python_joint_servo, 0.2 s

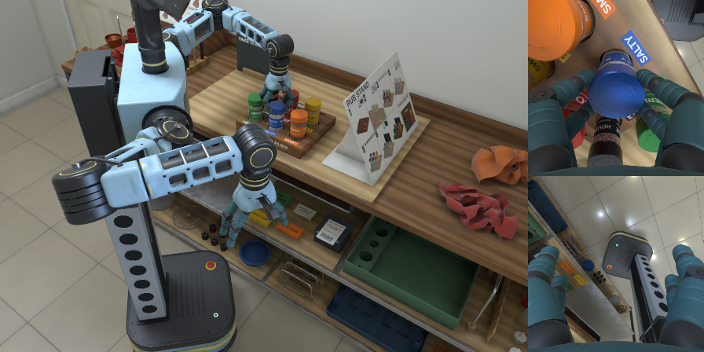R joints 63 129 -46 134 -62 94 -6, 240 -422 253, 0 0 -100, -95 -31 0, 112, tips 19 -66 131, 19 66 131, -19 66 131, -19 -66 131. L joints 102 56 -100 116 -84 86 -116, 421 196 146, 0 0 -100, -100 -8 0, 38, tips 20 27 130, 19 -27 131, -19 -27 131, -19 28 131. Torso joints 723. Base. Camera 137 -1035 966, 14 73 -67, 98 -18 2
right.servo_j([1.095, 2.253, -0.797, 2.339, -1.087, 1.632, -0.102])
right.gripper.move(0.112)
right.move_thumb(0.019, -0.066, 0.131)
right.move_index(0.019, 0.066, 0.131)
right.move_middle(-0.019, 0.066, 0.131)
right.move_ring(-0.019, -0.066, 0.131)
left.servo_j([1.772, 0.969, -1.752, 2.031, -1.473, 1.506, -2.017])
left.gripper.move(0.038)
left.move_thumb(0.020, 0.027, 0.130)
left.move_index(0.019, -0.027, 0.131)
left.move_middle(-0.019, -0.027, 0.131)
left.move_ring(-0.019, 0.028, 0.131)
torso.move(0.723)
base.move(0.000, 0.000, 0.000)

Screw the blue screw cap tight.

right.servo_j([1.092, 2.250, -0.804, 2.343, -1.095, 1.624, -0.098])
left.servo_j([1.739, 0.969, -1.752, 2.025, -1.492, 1.493, -2.509])
left.gripper.move(0.024)
left.move_thumb(0.018, -0.001, 0.119)
left.move_index(0.019, 0.017, 0.106)
left.move_middle(-0.019, 0.016, 0.108)
left.move_ring(-0.019, -0.015, 0.108)
torso.move(0.727)
